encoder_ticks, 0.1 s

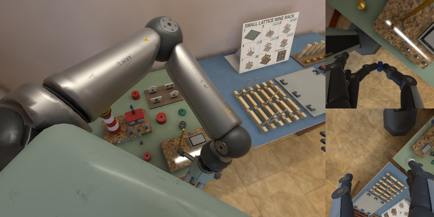R joints -18 129 23 122 -68 30 52, 424 -368 1166, 0 0 -100, 0 100 0, 126, tips 0 -75 145, 23 74 147, 0 74 147, -23 74 147. L joints 89 -5 -112 119 -70 -8 21, 260 -45 910, -6 2 -100, 98 -19 -6, 9, tips 0 14 144, 23 -78 145, 0 -12 146, -23 -78 145. Torso joints 818. Base. Head 26 57. Camera 117 28 1531, 49 24 -84, 43 -90 0
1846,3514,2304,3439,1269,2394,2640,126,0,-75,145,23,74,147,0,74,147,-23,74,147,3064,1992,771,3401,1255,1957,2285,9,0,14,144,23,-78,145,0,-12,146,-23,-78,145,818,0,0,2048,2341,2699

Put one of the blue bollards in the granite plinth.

1846,3514,2304,3438,1269,2394,2640,126,0,-75,145,23,74,147,0,74,147,-23,74,147,3068,1975,779,3335,1257,1988,2234,0,0,7,141,23,-77,145,0,-1,141,-23,-77,145,818,0,0,2048,2341,2699
